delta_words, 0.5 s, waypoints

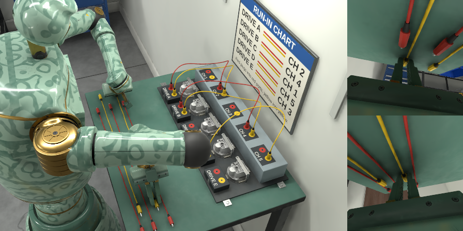R -54 1036 643, 20 80 -57, 94 0 34, 11. L -236 1036 1155, -20 80 57, -94 0 -34, 11. Base. Camera 1052, 0 71 70, 100 0 0

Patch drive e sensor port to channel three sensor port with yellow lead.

R right 55 up 76 away 10 tipaway 26 cw 16 tipright 8 close 11 L right 85 up 137 near 35 tipnear 16 ccw 15 tipright 21 close 11 B500500500
